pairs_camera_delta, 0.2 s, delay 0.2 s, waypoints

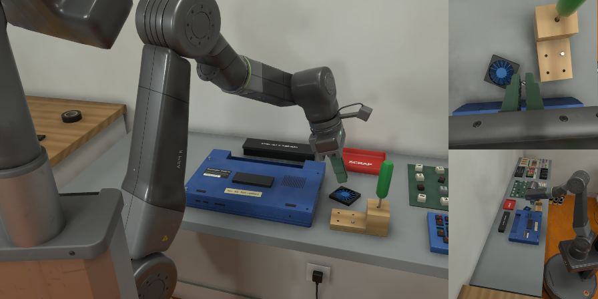R 271 60 978, 35 87 34, -33 46 -82, 6. Base. Camera 1438, -5 -88 -47

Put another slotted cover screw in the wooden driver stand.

position x=+22 y=+55 z=-29 rotation rx=+0.1 ry=+0.2 rz=-0.5 grip=+1 | base forward=+0 left=+0 turn_left=+0.0
